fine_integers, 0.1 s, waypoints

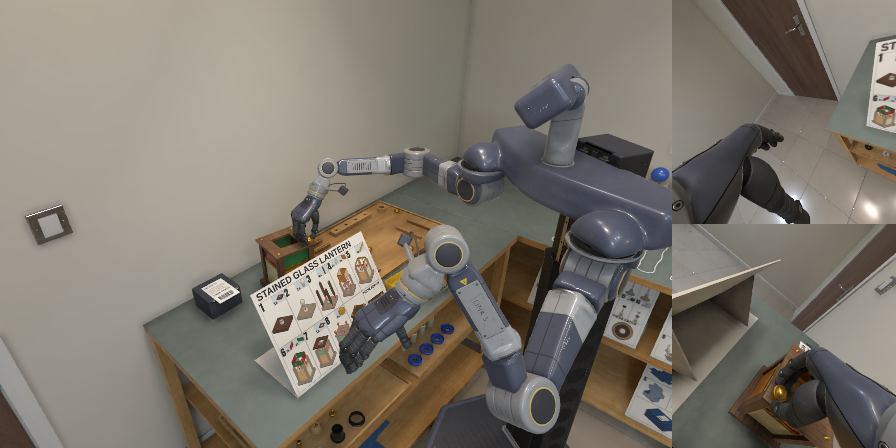R 531 -467 211, 0 0 -100, 88 47 0, 20, tips 15 29 125, 24 63 126, 7 64 126, -10 40 66, -22 39 59. L 535 209 362, 0 0 -100, -100 0 0, 96, tips 15 12 123, 21 -106 124, 4 -106 125, -13 -107 122, -28 -104 102. Base. Camera 733 759 963, -20 -84 -49, -96 26 -4
53149,-46730,21065,16123,26941,18,2000,1493,2852,12497,2411,6347,12630,652,6357,12556,-997,4004,6622,-2177,3865,5932,53527,20918,36192,22207,-22207,-39,9600,1505,1200,12308,2110,-10567,12423,401,-10621,12530,-1254,-10687,12155,-2814,-10438,10222,0,0,0

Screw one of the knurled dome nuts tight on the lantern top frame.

53122,-46831,21077,16583,26675,-2,533,1546,3457,12284,2309,6039,12476,653,6264,12397,-1000,4006,6480,-2126,3957,5860,53449,20958,36232,22208,-22208,-12,9600,1505,1199,12308,2110,-10567,12423,401,-10621,12529,-1254,-10687,12155,-2814,-10438,10222,5,-7,-5
